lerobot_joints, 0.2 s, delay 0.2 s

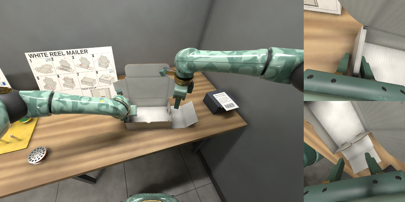R joints 99 27 -104 91 117 -92 18, 510 -119 140, 1 -1 -100, 96 -28 1, 56. L joints 81 30 -108 100 60 -75 112, 521 127 21, 47 0 -88, 2 -100 1, 29. Torso joints 316. Base. Head 0 50. Camera 149 0 568, 64 0 -76, 0 -100 0
{"right_j1.pos": 98.7, "right_j2.pos": 26.7, "right_j3.pos": -103.5, "right_j4.pos": 90.8, "right_j5.pos": 117.4, "right_j6.pos": -91.9, "right_j7.pos": 17.8, "right_grip.pos": 51, "left_j1.pos": 81.1, "left_j2.pos": 30.3, "left_j3.pos": -108.2, "left_j4.pos": 100.4, "left_j5.pos": 60.0, "left_j6.pos": -75.0, "left_j7.pos": 112.0, "left_grip.pos": 26, "t1.pos": 316.0, "forward.pos": 0.0, "left.pos": 0.0, "turn_left.pos": 0.0, "pan.pos": 0.1, "tilt.pos": 50.0}

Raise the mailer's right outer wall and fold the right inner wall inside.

{"right_j1.pos": 102.7, "right_j2.pos": 34.9, "right_j3.pos": -107.8, "right_j4.pos": 97.1, "right_j5.pos": 113.3, "right_j6.pos": -87.3, "right_j7.pos": 44.1, "right_grip.pos": 51, "left_j1.pos": 80.0, "left_j2.pos": 30.0, "left_j3.pos": -108.7, "left_j4.pos": 99.4, "left_j5.pos": 57.4, "left_j6.pos": -74.7, "left_j7.pos": 112.8, "left_grip.pos": 26, "t1.pos": 315.4, "forward.pos": 0.0, "left.pos": 0.1, "turn_left.pos": 0.0, "pan.pos": 0.1, "tilt.pos": 50.0}
